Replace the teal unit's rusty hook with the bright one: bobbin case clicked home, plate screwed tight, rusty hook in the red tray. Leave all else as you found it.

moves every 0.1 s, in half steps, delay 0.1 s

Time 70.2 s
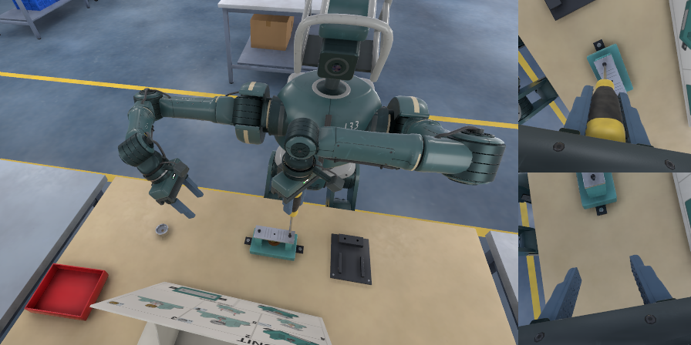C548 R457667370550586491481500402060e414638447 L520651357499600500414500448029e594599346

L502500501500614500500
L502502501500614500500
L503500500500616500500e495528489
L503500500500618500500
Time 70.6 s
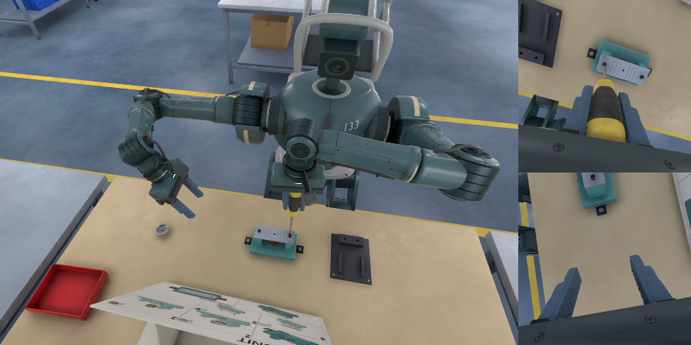C548 R457667370550586491481500402060e414638447 L520651358499600500402499519029e593605343

L501502498500616500500
L500502500500616500500
L500502500500608500500e493522492
L500502500500568500500
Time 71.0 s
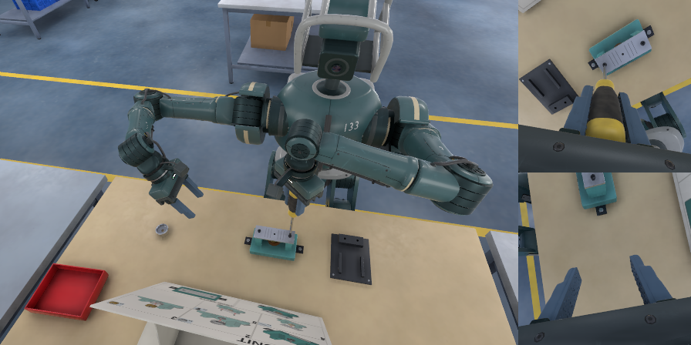C548 R456667370550586491481500402060e414638447 L520651357500600500458500591029e592612340

L501500498500526500500
hold
L500500500500500500500
L500500500500496500500
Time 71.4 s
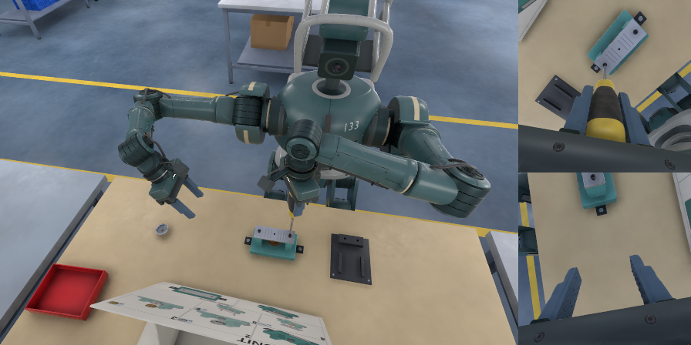C548 R457667370550586491481500402060e414638447 L521651357500600500468500595029e592613340

L500504500500480500500
L500508500500458500500
L499506502500426500500
L499504502501396498500
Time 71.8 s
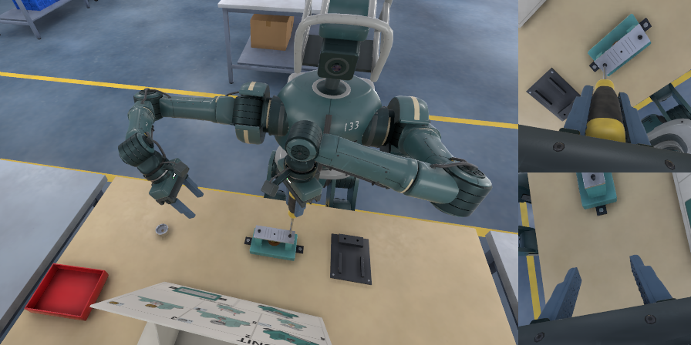C548 R457667371550586491481500402060e414638447 L521652357500600500441500581029e592611340

L499504502501382498500e505470511
L499504502500376500500
L498504503498378499500
L496504502500376500500
